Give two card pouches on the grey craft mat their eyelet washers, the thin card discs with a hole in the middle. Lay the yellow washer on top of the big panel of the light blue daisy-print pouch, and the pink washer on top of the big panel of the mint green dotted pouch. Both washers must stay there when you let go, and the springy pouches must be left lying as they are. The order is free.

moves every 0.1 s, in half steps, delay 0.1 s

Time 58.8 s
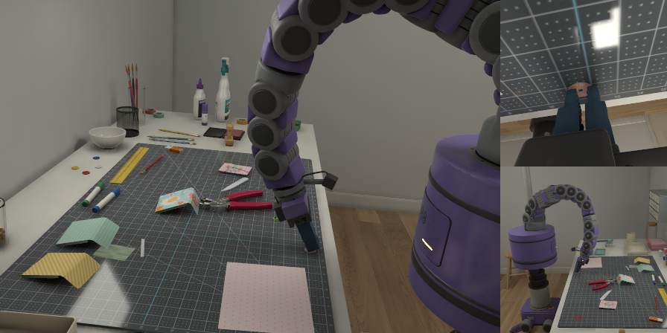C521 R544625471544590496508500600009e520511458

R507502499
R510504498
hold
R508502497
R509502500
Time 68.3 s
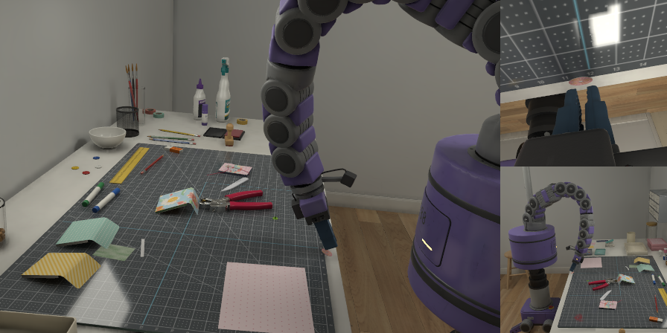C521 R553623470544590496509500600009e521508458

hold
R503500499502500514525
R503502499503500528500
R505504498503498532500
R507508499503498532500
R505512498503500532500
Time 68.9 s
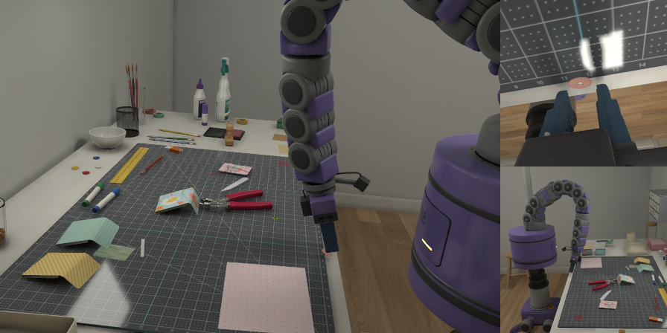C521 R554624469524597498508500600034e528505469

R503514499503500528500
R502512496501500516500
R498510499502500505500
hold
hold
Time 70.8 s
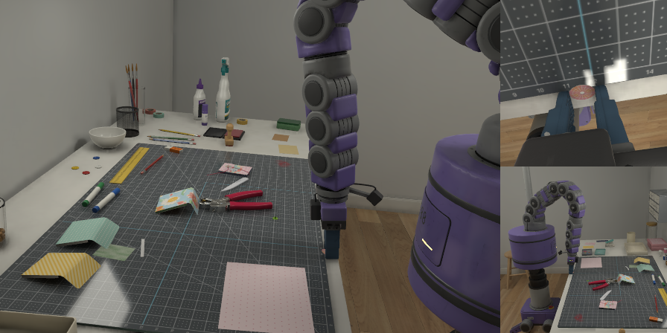C521 R553628469511599499508500600025e535506477

R492466498504522506500
R481466498504542511500
R468466498503558512500
R457468498500566513500
R442468497500568515500
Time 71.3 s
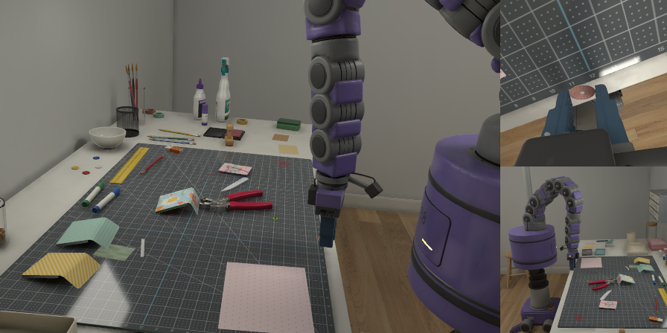C521 R548619469503600499542499591025e540497480

R432468499499568517500
R421470499497570516500
R412474499492570516500
R402478499492568518500e493490506
R394478500490568517500
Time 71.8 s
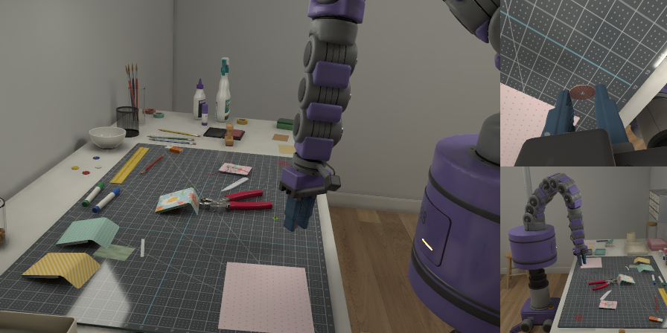C521 R529612468490599499585509552025e541491480

R389480497488566516500
R381482500487566518500
R381488500485566517500
R383490501484562517500e454512476
R396490501484552515500e451512468
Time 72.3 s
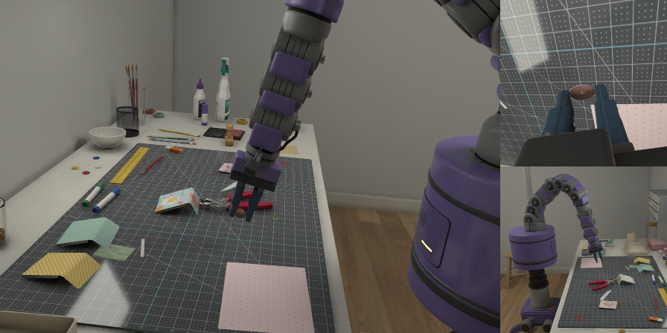C521 R499608469475597499596525490025e530490472

R410490505486544516500e459510465
R420494501487538514500e461520465
R409492497485542513500e461518469
R400494498483546514500
R395496498480546515500
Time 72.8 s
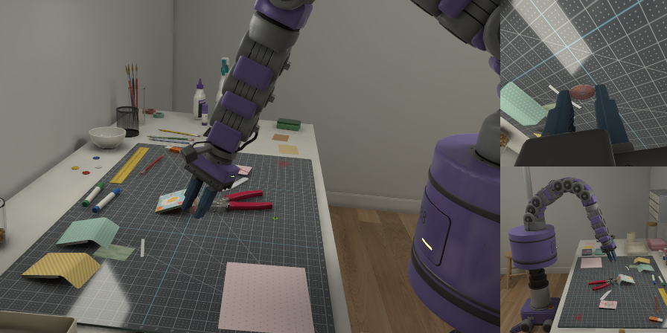C521 R472608469464593500577530443025e515495460

R401500496478546514500
R401500496478546514500
R395500498475550517500
R391506498470554517500
R392508501470554517500
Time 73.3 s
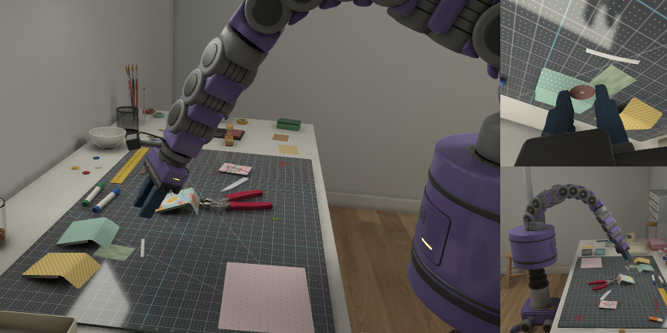C521 R447609468454589499544522413025e509503459

R402510501470552517500
R419506500475542515500
R439510498482528509500
R454504499490516507500
R471504500
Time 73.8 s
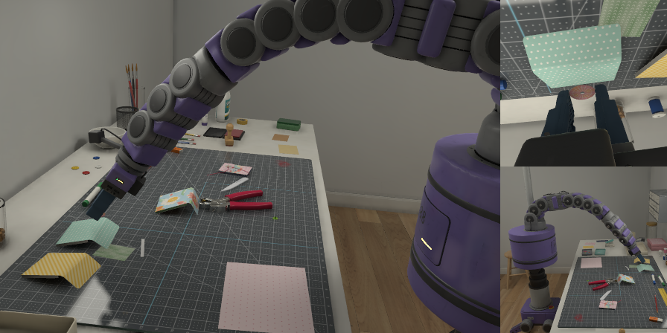C521 R422612469443582499501500400025e500520457

R487502500
hold
hold
hold
hold
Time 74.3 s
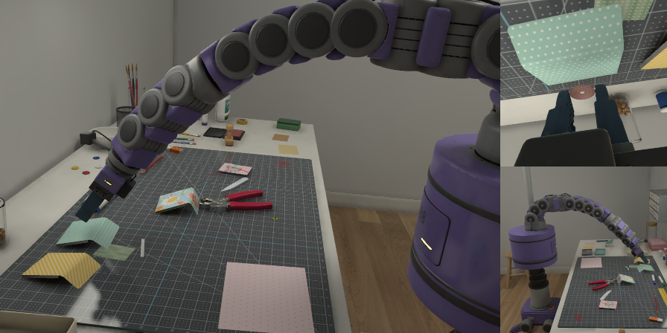C521 R419613469442582500500500400025e500522456

R496502500
R491506500
R489512499
R487514500
R484512501
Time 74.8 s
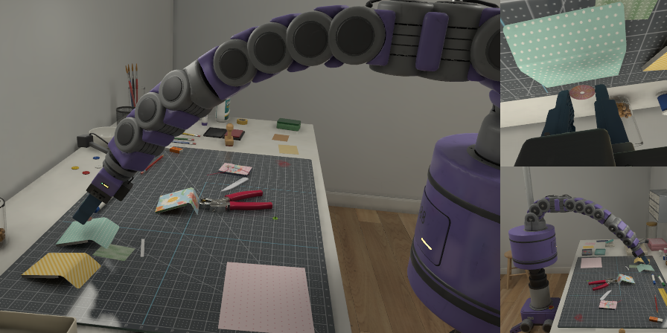C521 R417616469443582499500499400025e498528455

R490514502
R495516502
R496512500501498503500
R498508499
R502502501
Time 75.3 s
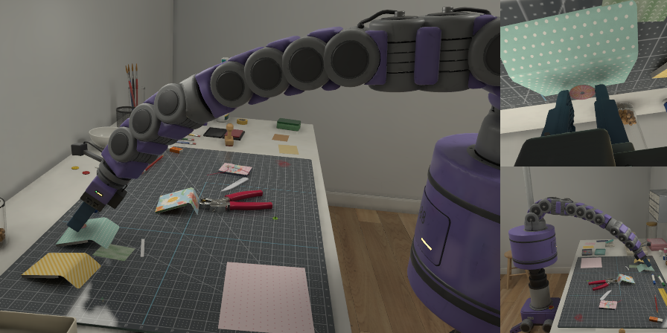C521 R414620469442582499501500400025e498535455

R502500501
hold
hold
hold
R503496499500500500515
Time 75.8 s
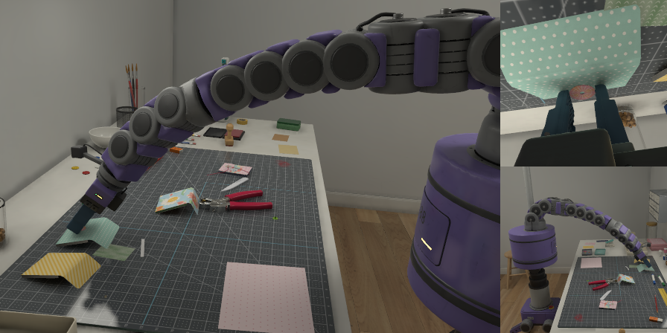C521 R414621469442581499501500400025e498536455

hold
hold
hold
R502496501
R502486501
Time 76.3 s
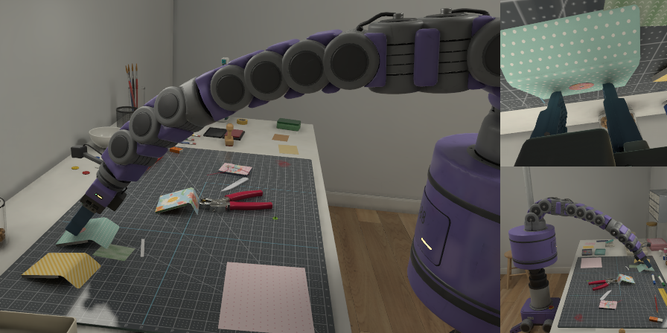C521 R414621469442581499501500400040e498535455

R504472500
R509452500
R515434500
R520426500
R525426498
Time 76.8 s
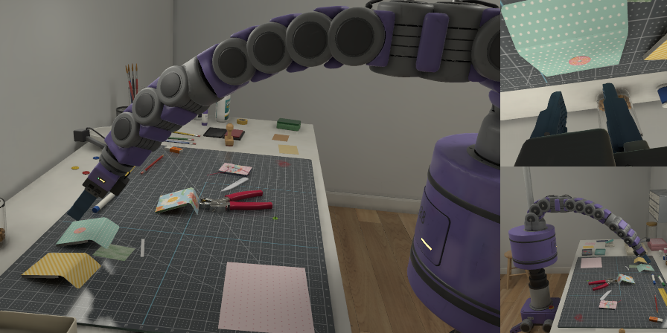C521 R416608469441581500501500400040e499520456

R527426499
R526424501
R527434499
R522444499
R513466500
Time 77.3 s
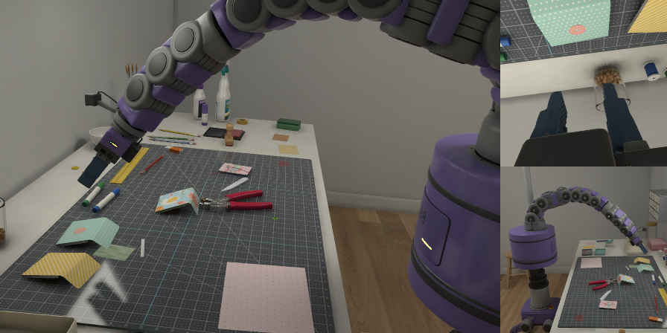C521 R423590469441581500501500400040e504500457

hold
hold
hold
hold
hold
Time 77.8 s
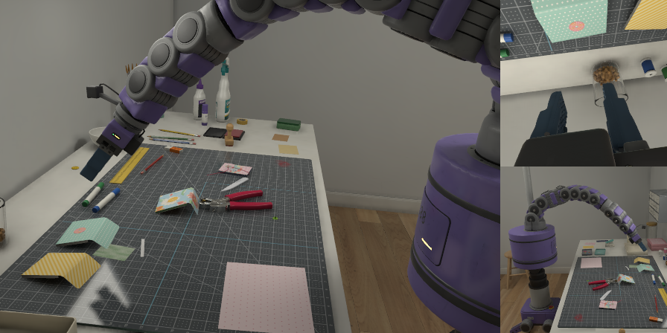C521 R423589469442581499501500400040e505499457

hold
hold
hold
hold
hold
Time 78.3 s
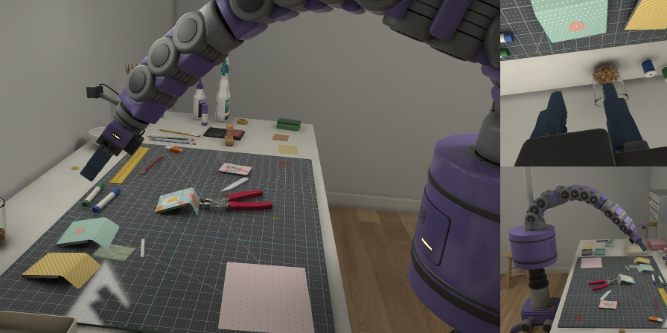C521 R423589469442581499501500400040e505499457

hold
hold
hold
hold
R503496499
done
